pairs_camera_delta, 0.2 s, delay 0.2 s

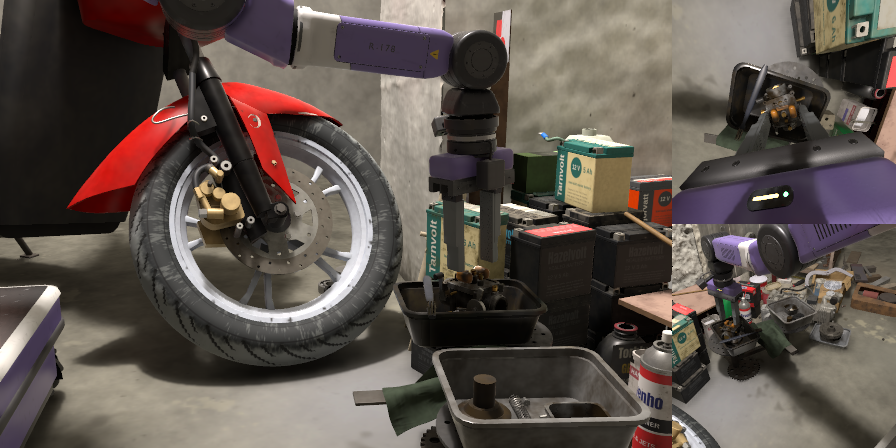R 186 45 941, 6 97 24, 83 -18 52, 50. Camera 543, -1 -97 -23

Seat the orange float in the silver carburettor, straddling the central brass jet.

position x=+0 y=+1 z=+0 grip=-23
